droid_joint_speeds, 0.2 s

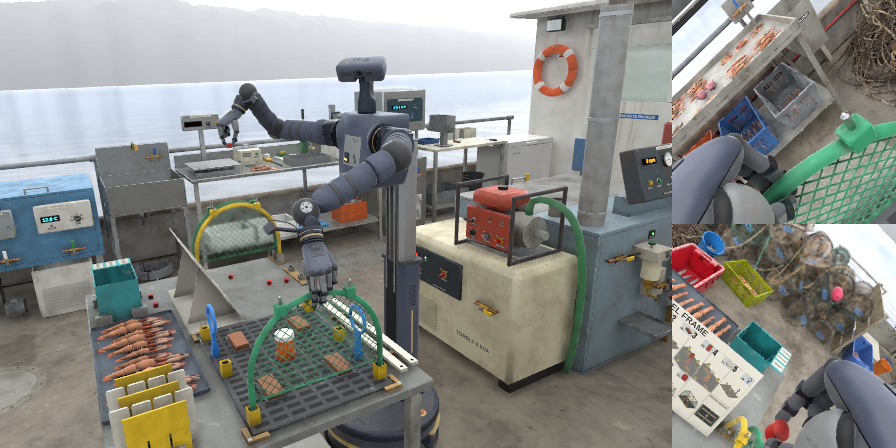R joints 87 67 -51 112 79 -94 35, 500 -319 574, 0 0 -100, 100 9 0, 5, tips 15 33 124, 15 61 125, 7 45 64, -10 41 58, -22 41 52. L joints 96 57 -123 62 65 -67 99, 588 611 297, 2 2 -100, -16 -99 -2, 0, tips 18 -50 120, 21 -65 128, 3 -60 127, -10 -40 66, -22 -39 59. Torso joints 941. Base. Camera 1055 1625 829, -45 -85 -29, -88 47 -3

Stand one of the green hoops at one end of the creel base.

[0.00, -0.01, 0.00, -0.01, 0.00, 0.00, 0.00, 1.00, 0.000, 0.000, 0.000, 0.000, 0.000, 0.000, 0.000, 0.000, 0.000, 0.000, 0.000, 0.000, 0.000, 0.000, 0.000, -0.01, -0.01, 0.00, -0.02, 0.01, 0.01, -0.01, 1.00, 0.000, 0.059, 0.026, -0.002, -0.030, 0.003, -0.001, -0.028, 0.006, 0.000, 0.000, 0.000, 0.000, 0.000, 0.000, 0.000, 0.000, 0.000, 0.00]
